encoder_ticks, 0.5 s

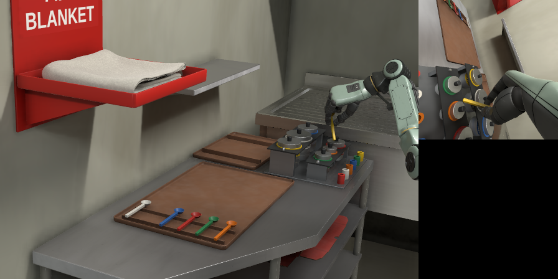R joints -5 37 94 46 -95 -79, 717 209 169, 48 19 -86, -9 98 17, 0, tips 20 45 148, 22 68 150, 8 54 76, -13 51 67. Torso joints 545. Base. Camera -1286 713 716, 95 -5 -30, -3 -100 5
1997,2468,3122,2571,963,1153,0,20,45,148,22,68,150,8,54,76,-13,51,67,545,0,0,2048

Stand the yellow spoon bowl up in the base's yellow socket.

2107,2536,2927,2648,997,890,0,20,53,146,23,61,148,8,54,75,-13,51,67,545,0,0,2048
